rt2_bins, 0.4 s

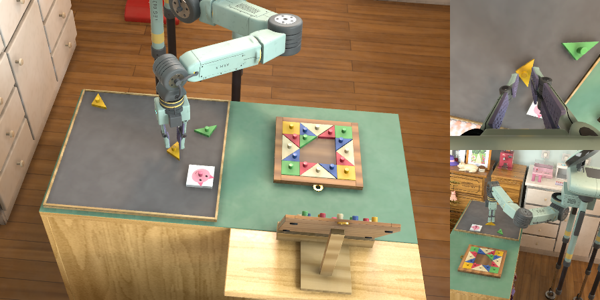R 676 2 797, 0 0 -100, -35 94 0, 24. Base. Camera 1782 208 2022, -66 -4 -75, -9 100 3

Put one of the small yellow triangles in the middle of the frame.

0 128 126 113 128 128 126 255 128 128 128
